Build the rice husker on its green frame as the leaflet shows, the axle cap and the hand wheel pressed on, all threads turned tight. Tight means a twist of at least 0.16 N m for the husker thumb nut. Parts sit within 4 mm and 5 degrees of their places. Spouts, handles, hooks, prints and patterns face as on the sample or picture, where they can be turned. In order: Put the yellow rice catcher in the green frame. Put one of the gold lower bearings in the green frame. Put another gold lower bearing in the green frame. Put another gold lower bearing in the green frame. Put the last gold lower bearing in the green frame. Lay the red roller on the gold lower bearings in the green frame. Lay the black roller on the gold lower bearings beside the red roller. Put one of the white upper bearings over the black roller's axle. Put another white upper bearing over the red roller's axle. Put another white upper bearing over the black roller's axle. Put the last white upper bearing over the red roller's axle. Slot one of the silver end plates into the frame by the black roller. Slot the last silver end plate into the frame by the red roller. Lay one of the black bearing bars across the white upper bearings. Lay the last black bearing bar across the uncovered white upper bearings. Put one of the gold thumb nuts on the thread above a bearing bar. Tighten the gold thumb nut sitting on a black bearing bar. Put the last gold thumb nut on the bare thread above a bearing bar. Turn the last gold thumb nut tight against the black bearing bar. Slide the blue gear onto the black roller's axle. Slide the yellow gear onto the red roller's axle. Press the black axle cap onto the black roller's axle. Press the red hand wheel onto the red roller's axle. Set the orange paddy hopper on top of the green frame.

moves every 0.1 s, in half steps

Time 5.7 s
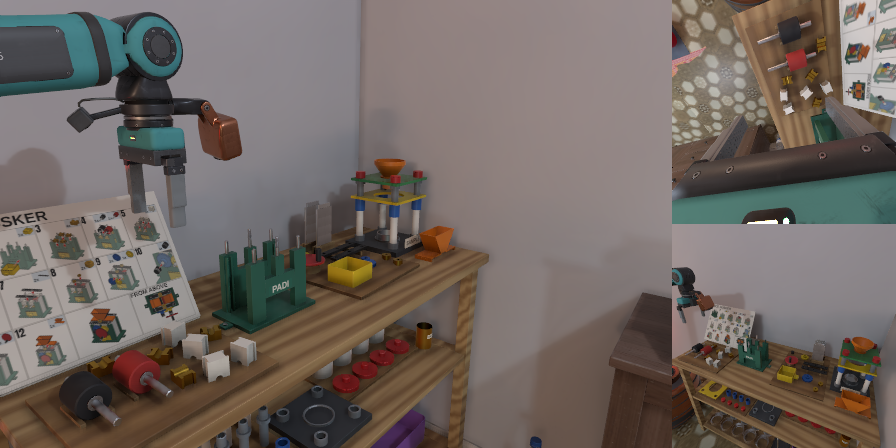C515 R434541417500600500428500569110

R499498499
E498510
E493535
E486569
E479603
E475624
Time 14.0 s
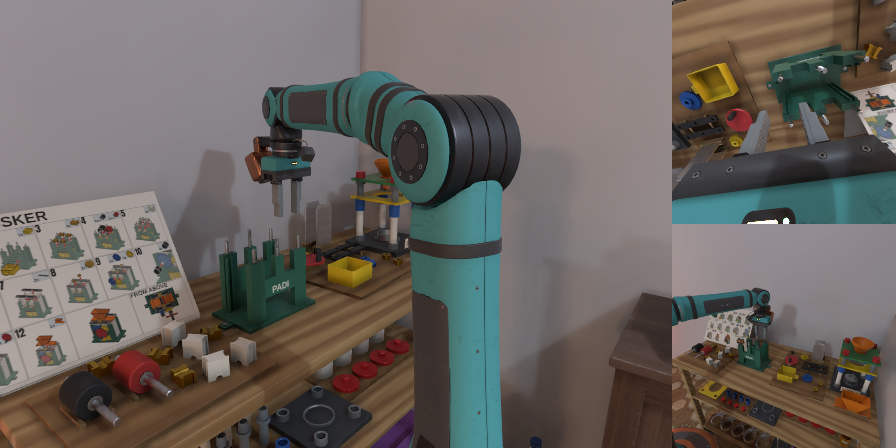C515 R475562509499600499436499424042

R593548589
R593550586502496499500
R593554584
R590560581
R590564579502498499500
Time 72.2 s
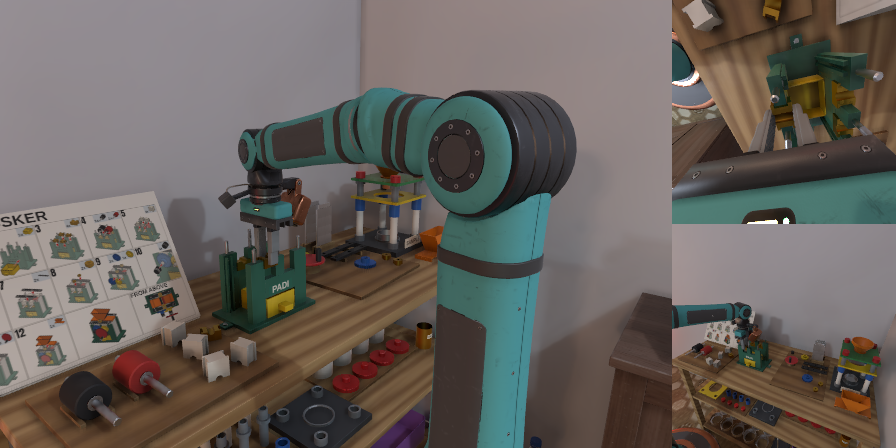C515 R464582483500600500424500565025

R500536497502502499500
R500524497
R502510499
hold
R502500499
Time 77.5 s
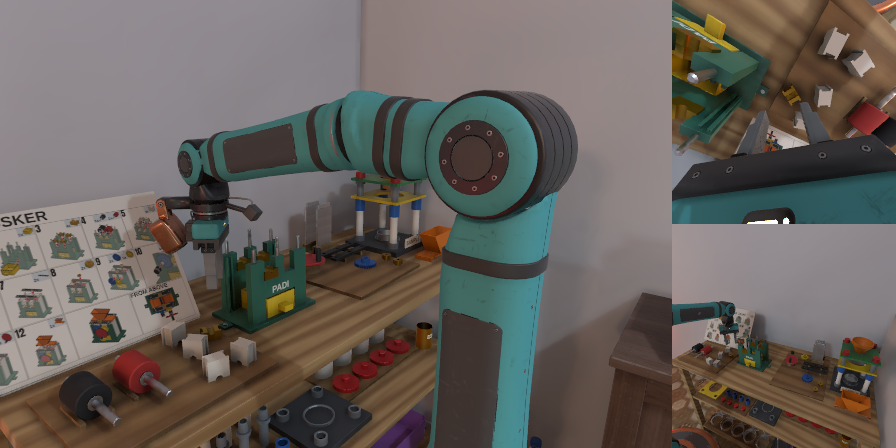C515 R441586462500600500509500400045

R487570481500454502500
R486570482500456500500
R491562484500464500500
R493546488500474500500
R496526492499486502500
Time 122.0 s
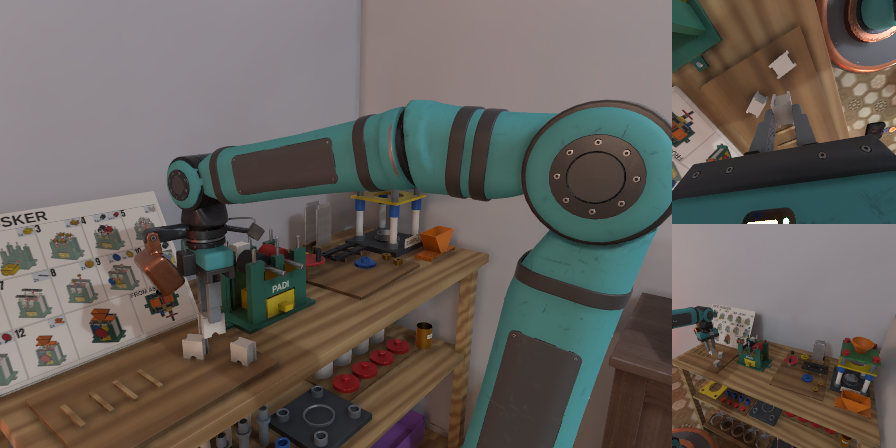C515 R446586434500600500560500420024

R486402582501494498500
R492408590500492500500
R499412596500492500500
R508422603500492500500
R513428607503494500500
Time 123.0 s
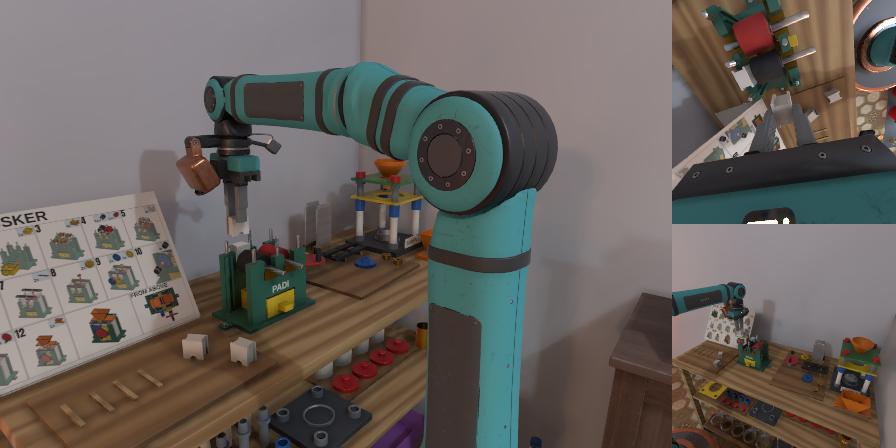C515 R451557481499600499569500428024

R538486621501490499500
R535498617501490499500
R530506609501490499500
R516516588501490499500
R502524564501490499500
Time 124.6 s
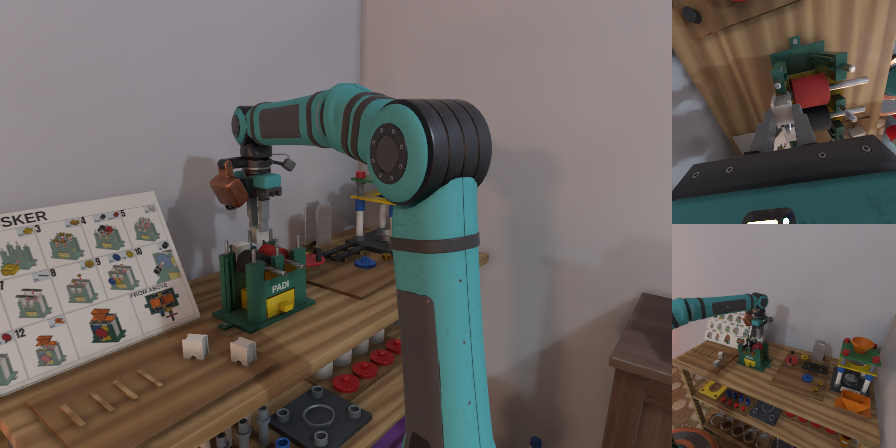C515 R456571508500600500576500435024

R500512497
hold
hold
hold
hold
R500510497
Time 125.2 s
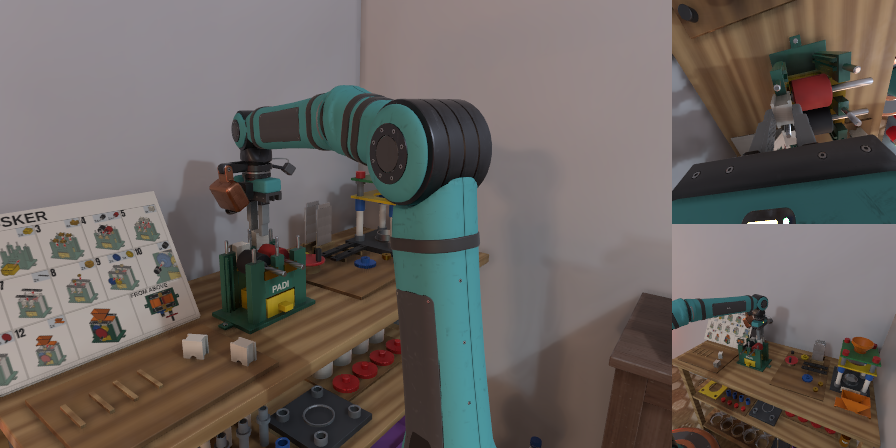C515 R456573508500600500576500435024

R500520497499500498500
R500526497
R502520499
hold
hold
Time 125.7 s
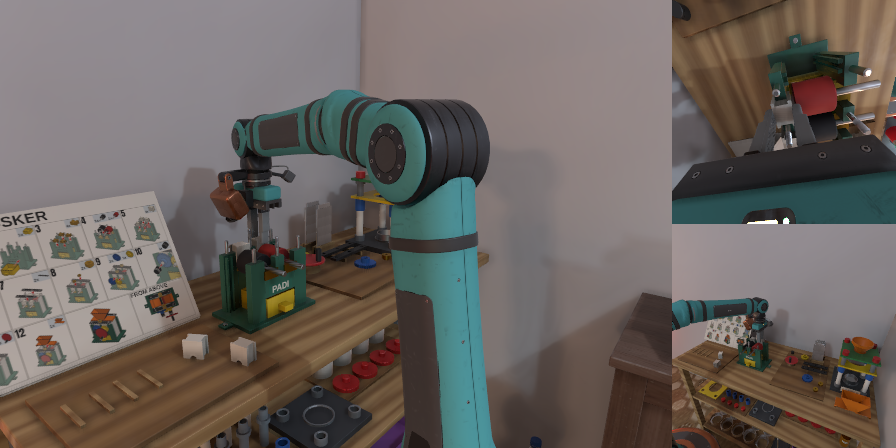C515 R456578508500600499576499435024

hold
R500498497500500500510
R500498497500500500509
hold
hold
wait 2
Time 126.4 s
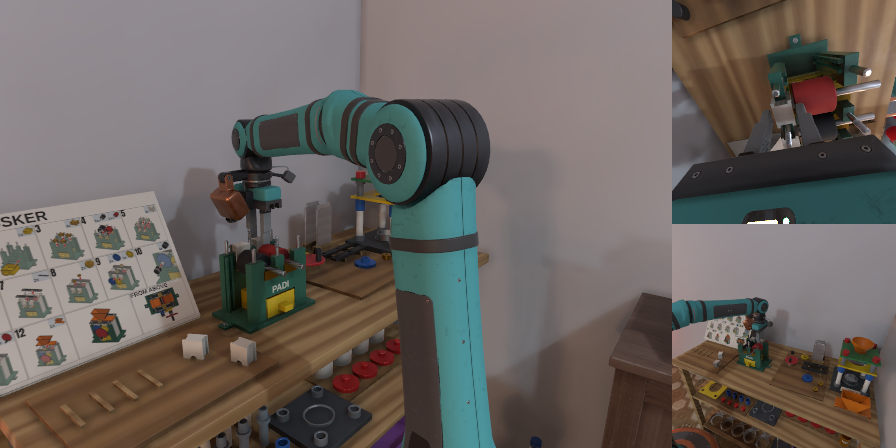C515 R456578508500600499576499435033

R500480497
R500460497
R500432497
R500418497
R498426491500504500500
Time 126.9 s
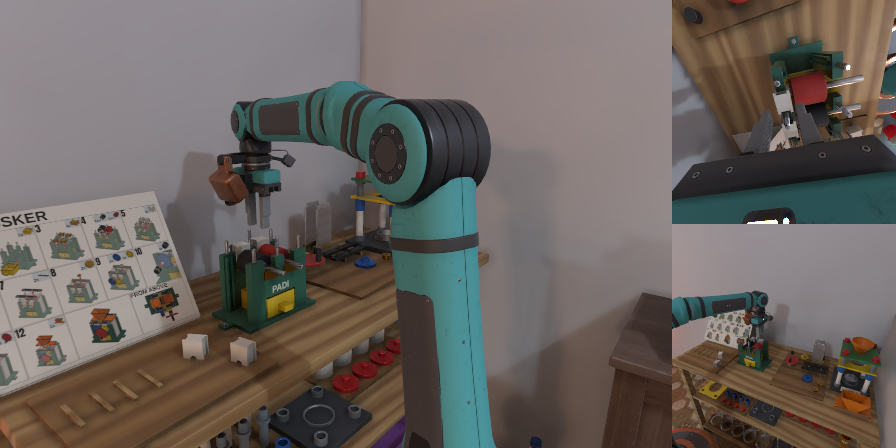C515 R456566508500600499576499435033

R495446478500508500500
R488472452500518500500
R480488427500528500512
R472504400500538500500
R467514387501542501500
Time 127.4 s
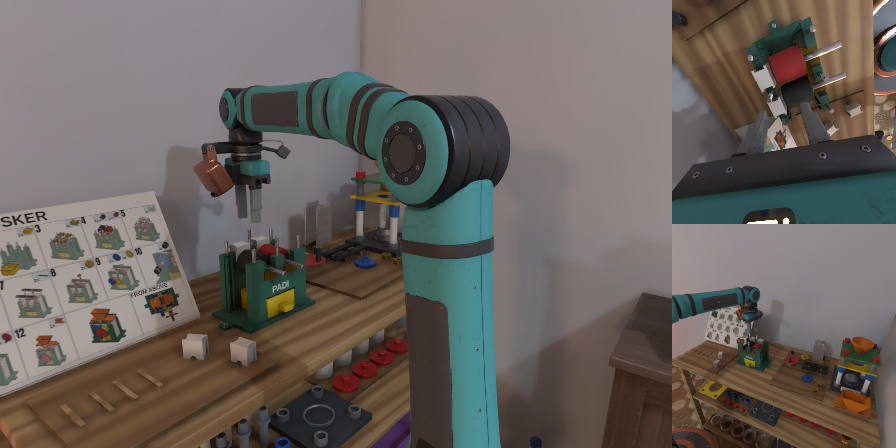C515 R452563495500600499562499422045

R464526382502544501500
R463532383500544500500
R463540384500544500500
R462544386500544500500
R464550387499544502500
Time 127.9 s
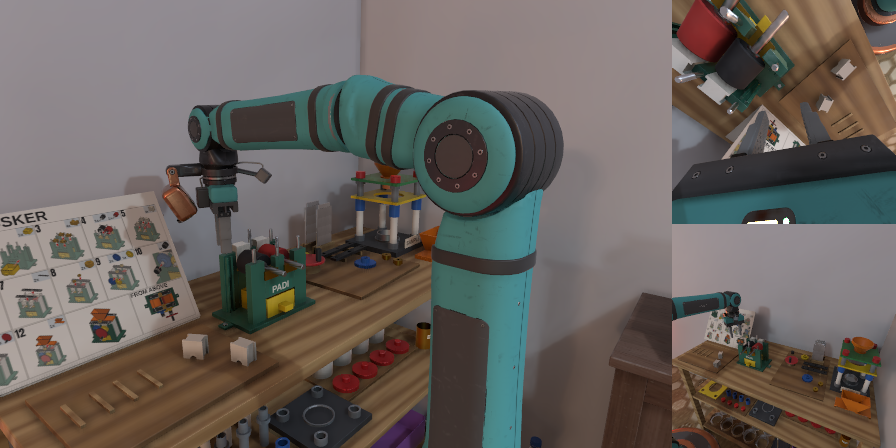C515 R444571469501600500533500405045

R465554390499544502500
R469564396499544502500
R471570403500544500500
R476580413500542500500
R481584428500540502500
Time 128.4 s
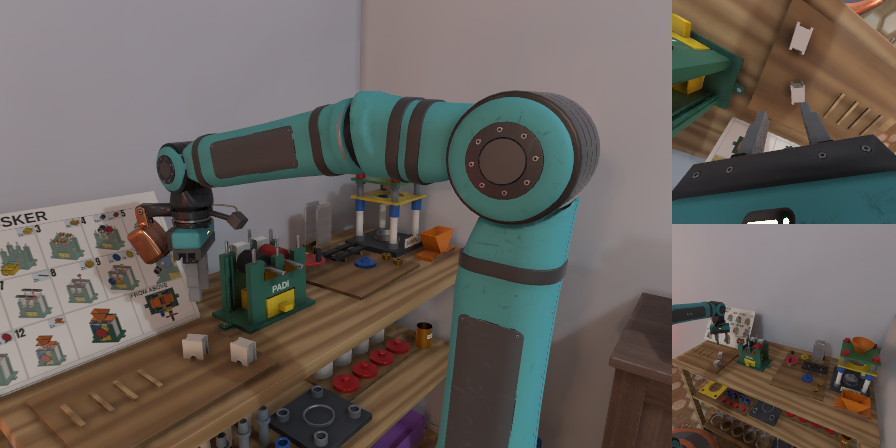C515 R437587447501600501499501400045

R489574450500532502500
R495556472498522502500
R499532488498512500500
hold
hold
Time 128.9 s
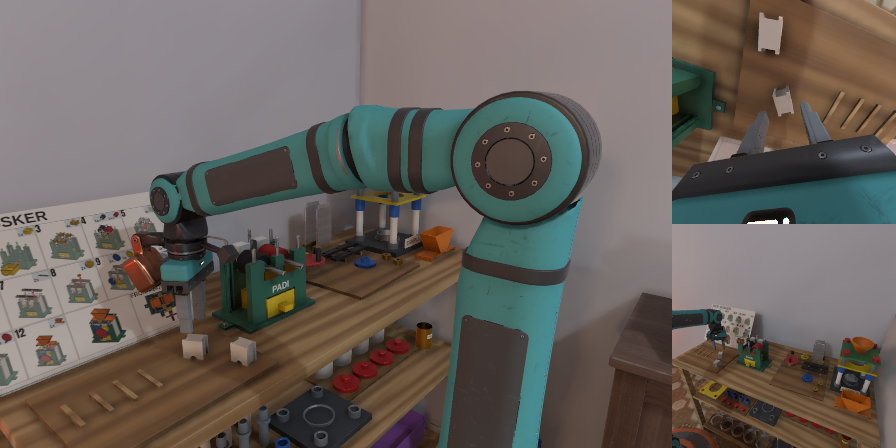C515 R435597442500600500486500401045

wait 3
R502498500
hold
hold
R502516500
R502534500
R502548500
R502542500
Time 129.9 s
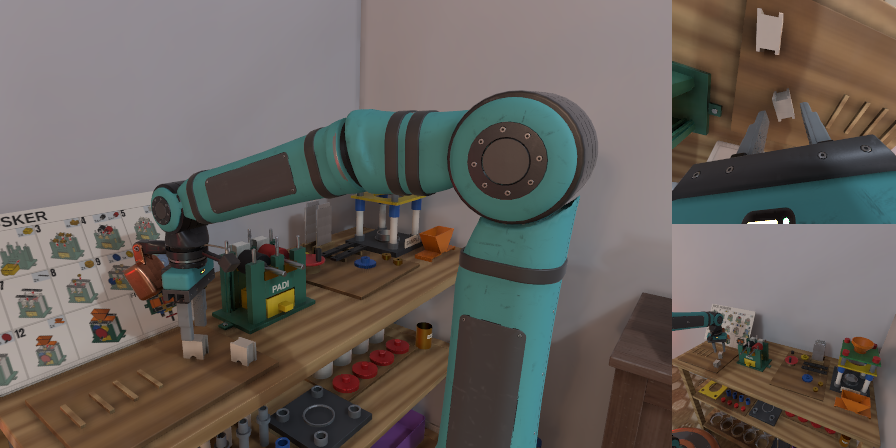C515 R436602443500600500486500401045

R502526500
hold
R502500500
R502498500500500502460
R502498498500500502460
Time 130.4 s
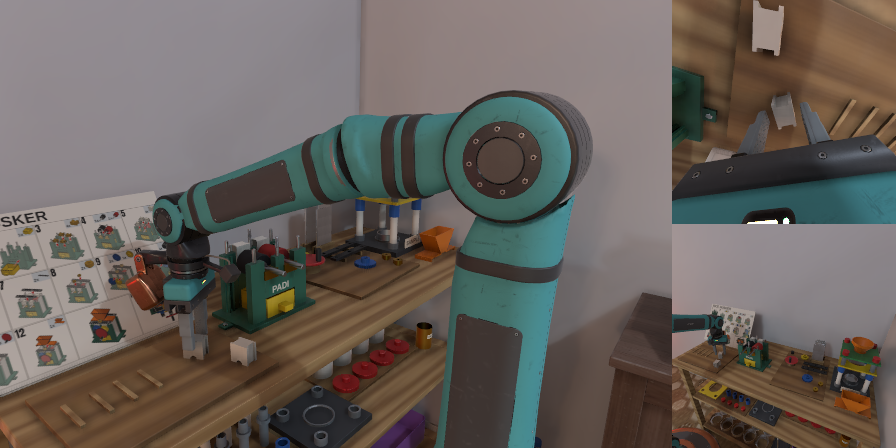C515 R436605443500600500486500401035

R502498498500500500465
hold
hold
hold
R502480500
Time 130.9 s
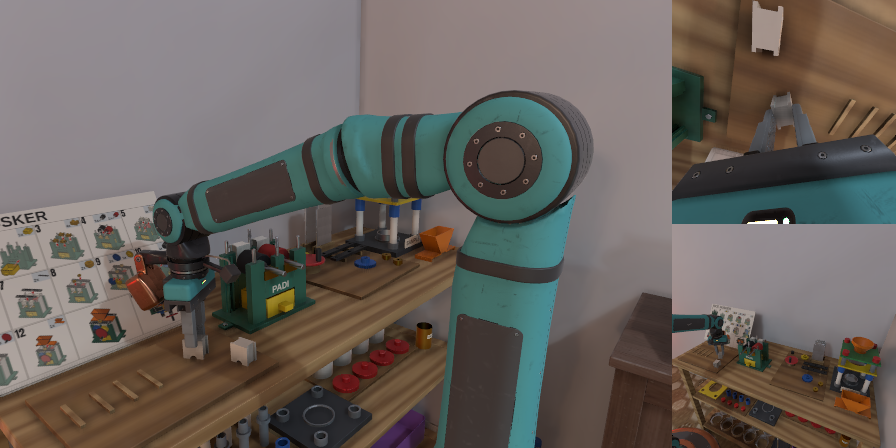C515 R436605443500600500486500401024

R502460500500498500500
R505436503502494500500
R509422509500486500500
R519406520500474500500
R527396529500464500500
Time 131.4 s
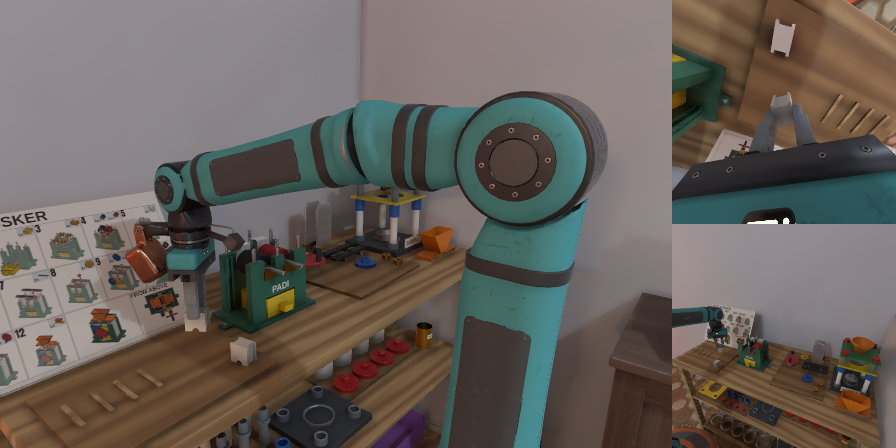C515 R437590445500600500497500400024

R533390540500458500500
R536394544500456500500
R539402553500456500500
R541410556500456500500
R544420564500456500500
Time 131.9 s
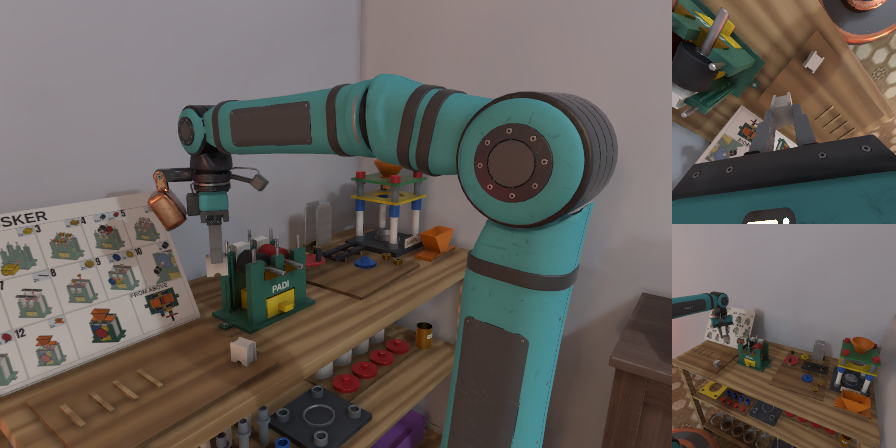C515 R446568456499600500530500405024

R549432572501454498500
R553450578503454499500
R555466583503456499500
R555484584500456500500
R556496581500456500500
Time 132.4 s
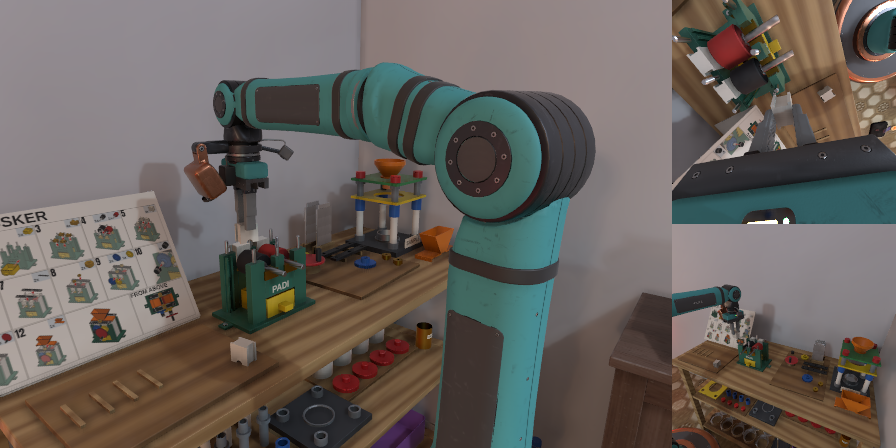C515 R457559474499600500561500421024

R550508568501460498500
R540516552501466498500
R526526530501476499500
R515538516
R507544505
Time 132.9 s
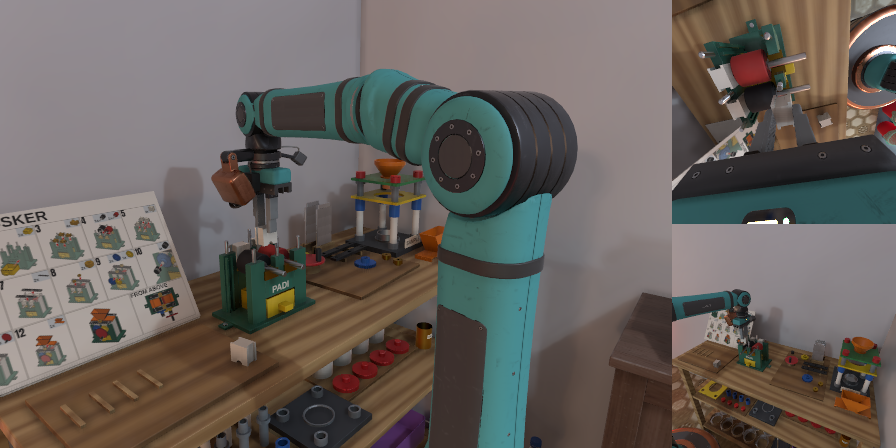C515 R464565483500600500576500435024

R504544499
R502528499
R500514497
hold
R500498497
hold
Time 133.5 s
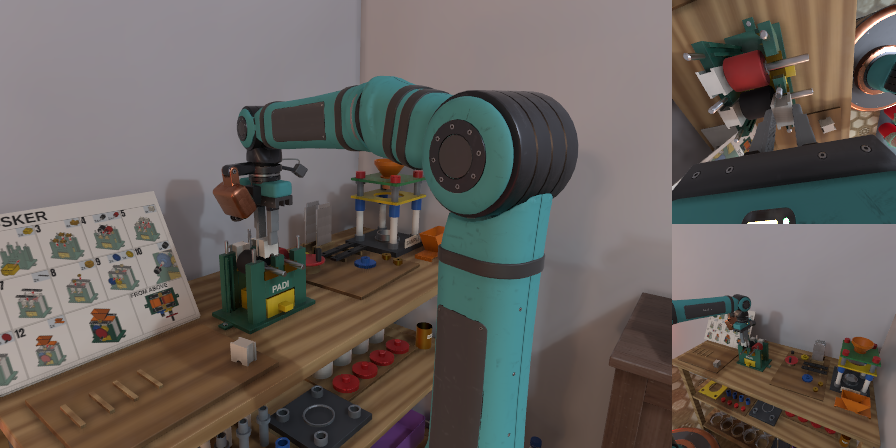C515 R464570483500600500576500435024

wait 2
R502504499501500502500
R502512499503500503500
R502516499
R500512497
hold
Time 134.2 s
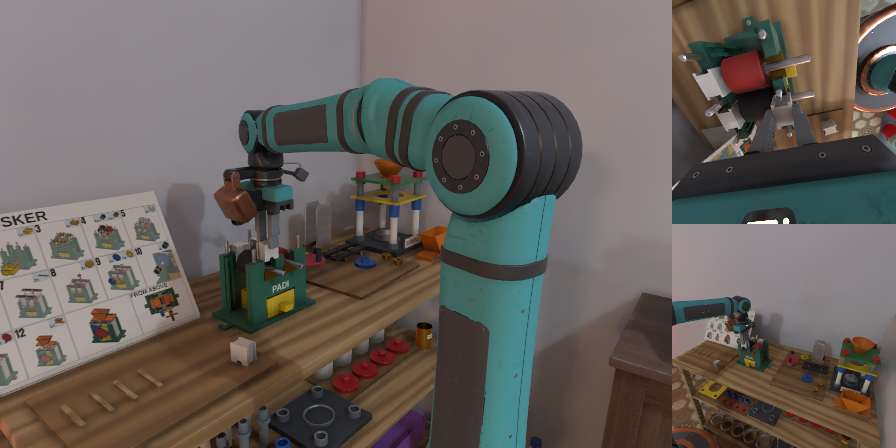C515 R464572483499600501576502435024

hold
R499498498
R499494498
hold
R502498499
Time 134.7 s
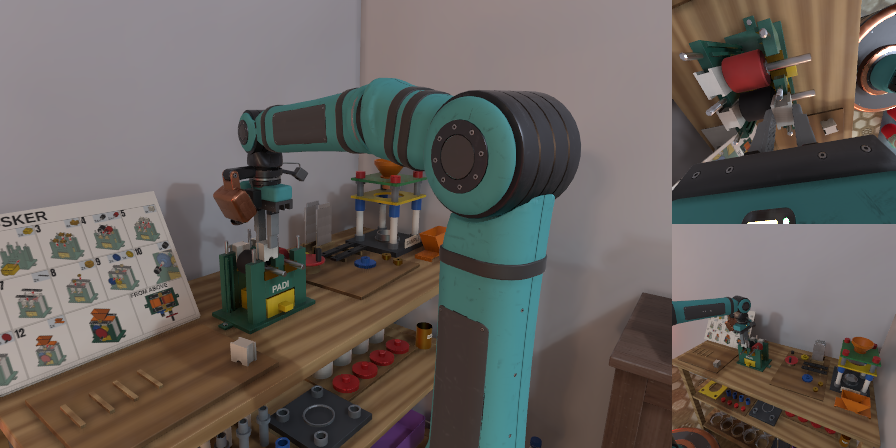C515 R464572483499600501576501435024

R503504497
R502506499
hold
R500500497
hold
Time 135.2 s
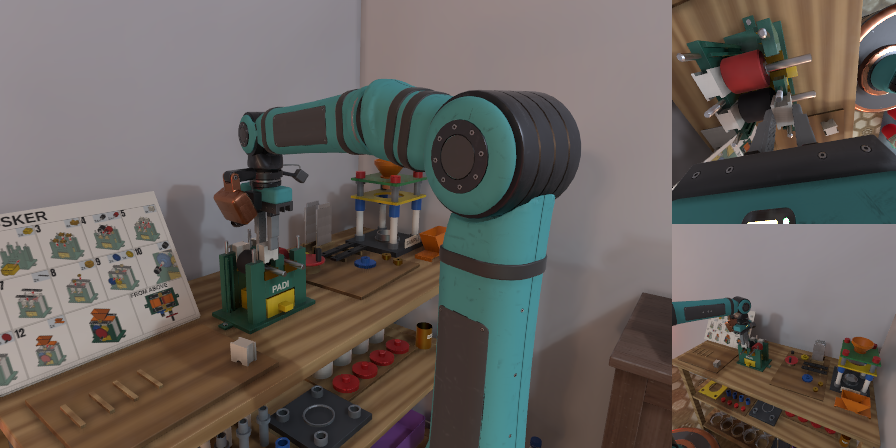C515 R464573483499600501576502435024

hold
hold
R502510499
R502520499
R502526499
R502520499
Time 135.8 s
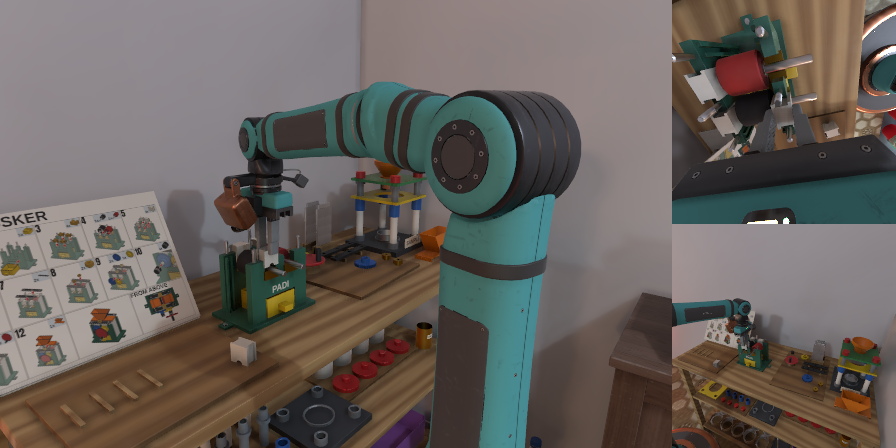C515 R464576483499600501576501435024

hold
hold
hold
R500498497500500500510
R500498497500500500509
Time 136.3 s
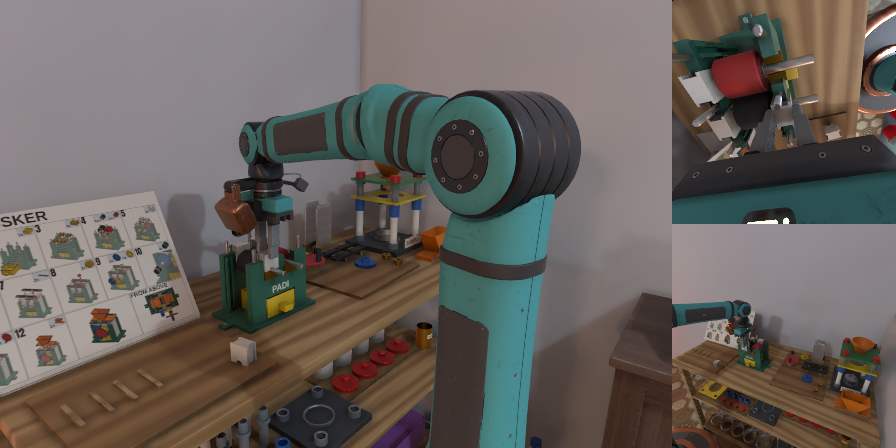C515 R464578483499600501576502435033

hold
hold
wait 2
R502478499
R502456499
R503428497
